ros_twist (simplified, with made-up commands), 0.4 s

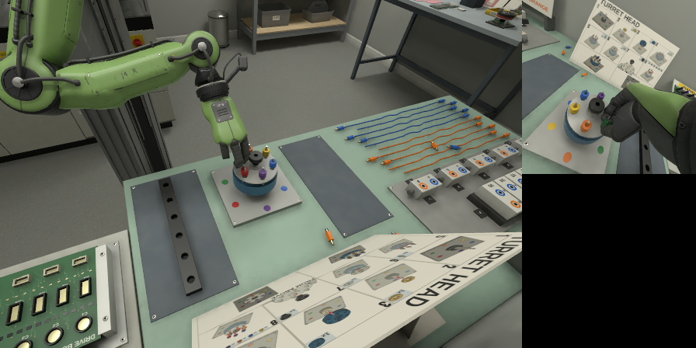R 337 -363 957, 9 4 -99, 41 -91 0, 8, tips 16 35 124, 25 57 126, 7 58 125, -10 43 56. Base. Camera 383 -781 1365, 2 67 -74, 100 3 5

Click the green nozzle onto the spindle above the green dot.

twist: {linear: {x: -0.001, y: 0.001, z: 0.001}, angular: {x: 0.00, y: 0.00, z: -0.01}}
gripper: {position: 0.013}
thumb: {thumb_x: -0.006, thumb_y: -0.057, thumb_z: 0.018}
index: {index_x: 0.007, index_y: 0.032, index_z: 0.009}
middle: {middle_x: 0.002, middle_y: 0.031, middle_z: 0.012}
ring: {ring_x: 0.000, ring_y: 0.000, ring_z: 0.000}
cmd_vel: {linear: {x: 0.000, y: 0.000}, angular: {z: 0.000}}
